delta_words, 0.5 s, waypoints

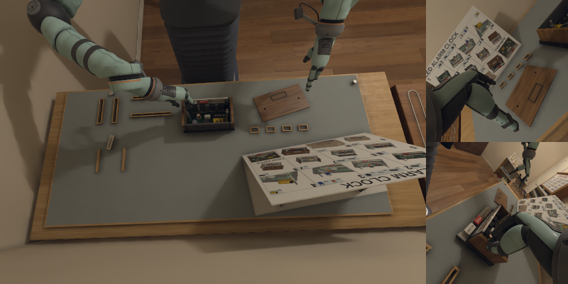R -128 586 287, 3 100 -3, 100 -3 3, 16, tips 13 25 105, 18 53 105, 3 54 105. L 259 547 360, 0 100 0, 4 0 100, 60, tips 13 10 103, 13 -89 104, 5 -36 63. Base. Camera 682, -5 96 26, 100 5 0

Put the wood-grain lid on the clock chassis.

R left 8 up 31 away 1 tipaway 1 cw 8 close 1t499500500i500500500m500499500 L left 27 up 12 near 2 tipnear 2 ccw 4 close 31t500479488i499521488m500500500 B500500500
